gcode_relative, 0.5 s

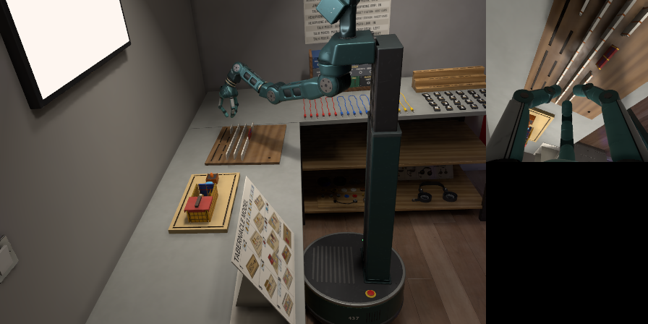R 608 -308 182, 0 18 -98, -100 -1 0, 23, tips 0 -20 152, 17 10 152, -17 10 152. Base. Camera 107 1624 992, 21 -85 -48, -98 -17 -11

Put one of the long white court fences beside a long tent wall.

G91 G1 X-0.1 Y0.0 Z-49.2 A0.0 B0.0 C0.0 S22.5
